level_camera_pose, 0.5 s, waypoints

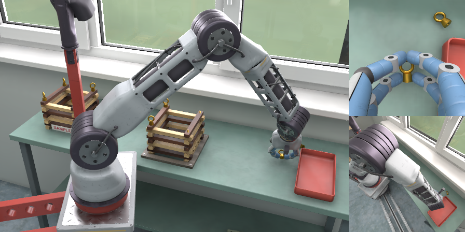R 380 822 1124, 11 84 54, 98 0 -21, 0, tips 18 -6 146, 18 7 146, -18 15 147, -18 -14 147. Base. Camera 1584, 0 52 86, 100 0 0
R595706531511584554598500479000t500500500i500500500m500500500r500500500 B500500500

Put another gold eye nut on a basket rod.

R595707528540546579589501454000t500502499i500496498m500494498r500506498 B499500500
